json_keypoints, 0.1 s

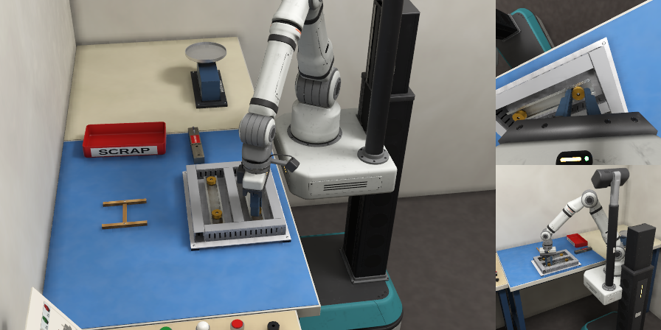R 304 405 895, 0 0 -100, 33 94 0, 23. Base. Camera 529 1731 1959, -12 -81 -57, -99 15 0
{"arm": {"points": [303.8, 404.0, 1015.1, 296.6, 384.4, 895.0, 310.8, 424.6, 895.2]}, "base": [0.0, 0.0, 0.000]}

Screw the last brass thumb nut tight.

{"arm": {"points": [304.0, 404.8, 1015.0, 299.7, 395.7, 895.0, 308.0, 413.9, 895.0]}}
